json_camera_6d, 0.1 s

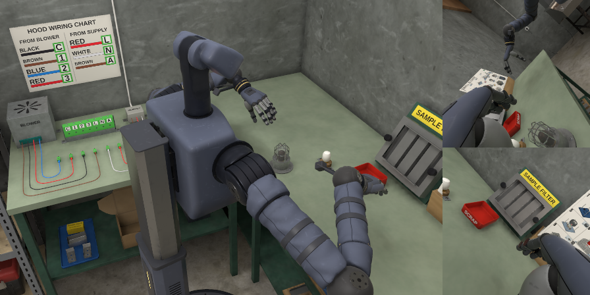R 430 162 1293, 18 73 67, 72 -55 41, 96, tips 15 -12 123, 21 106 124, 4 106 125, -13 107 122, -28 104 102. L 156 -105 1647, 42 86 28, -37 -11 92, 96, tips 15 10 124, 21 -102 125, 4 -103 125, -12 -104 122, -28 -103 103. Base. Camera 1911, -3 -82 -57
{"right": {"position": [0.430, 0.162, 1.293], "rotation": [-0.668, -0.408, 0.622, 0.723, -0.554, 0.413], "gripper": 0.096, "thumb": [0.015, -0.012, 0.123], "index": [0.021, 0.106, 0.124], "middle": [0.004, 0.106, 0.125], "ring": [-0.013, 0.107, 0.122], "little": [-0.028, 0.104, 0.102]}, "left": {"position": [0.156, -0.105, 1.647], "rotation": [-0.827, 0.493, -0.272, -0.370, -0.113, 0.922], "gripper": 0.096, "thumb": [0.015, 0.010, 0.124], "index": [0.021, -0.102, 0.125], "middle": [0.004, -0.103, 0.125], "ring": [-0.012, -0.104, 0.122], "little": [-0.028, -0.103, 0.103]}, "base": [0.000, 0.000, 0.000]}

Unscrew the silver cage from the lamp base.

{"right": {"position": [0.431, 0.162, 1.293], "rotation": [-0.669, -0.408, 0.621, 0.723, -0.554, 0.414], "gripper": 0.096, "thumb": [0.015, -0.012, 0.123], "index": [0.021, 0.106, 0.124], "middle": [0.004, 0.106, 0.125], "ring": [-0.013, 0.107, 0.122], "little": [-0.028, 0.104, 0.102]}, "left": {"position": [0.177, -0.093, 1.638], "rotation": [-0.923, 0.379, -0.066, -0.191, -0.302, 0.934], "gripper": 0.090, "thumb": [0.015, 0.005, 0.124], "index": [0.021, -0.098, 0.126], "middle": [0.004, -0.099, 0.125], "ring": [-0.012, -0.099, 0.122], "little": [-0.028, -0.099, 0.105]}, "base": [0.000, 0.000, 0.000]}
